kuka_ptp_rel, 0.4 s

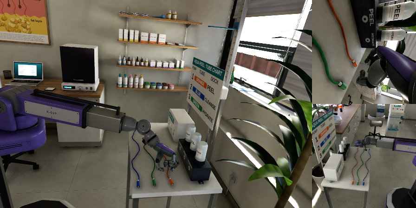R joints 36 85 142 -38 -40 -9, 607 -522 931, -27 -63 -73, 92 -38 0, 10, tips 17 27 104, 18 68 105, 6 36 87, -9 31 79, -18 32 71. Torso joints 648. Base. Camera 171 -1052 1523, 50 79 -37, 86 -50 9

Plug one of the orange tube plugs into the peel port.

PTP_REL {A1 1.24, A2 -0.91, A3 11.1, A4 -1.19, A5 1.39, A6 -0.08}
GRIP(10.2)
